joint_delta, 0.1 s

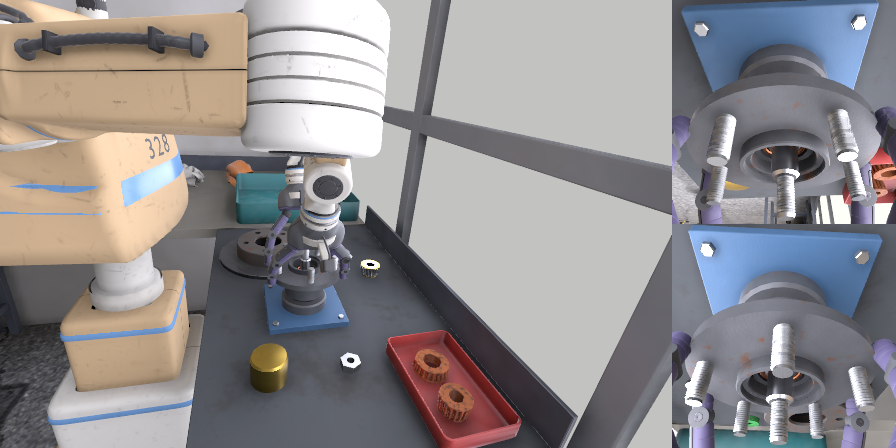R joints 99 36 -106 117 -55 4 -10, 344 -127 96, 0 38 -92, -100 -1 0, 117, tips 0 -68 146, 0 66 147. L joints 99 1 -106 95 -51 3 7, 345 -55 96, 1 -38 -92, 100 1 0, 119, tips 0 67 147, 0 -68 147. Torso joints 487. Base. Camera 237 -662 427, 25 89 -38, 97 -24 8

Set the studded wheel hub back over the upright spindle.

R508521503511498509492506t500495500i500505500 L505521507524500498504506t500506500i500497501 B500500500
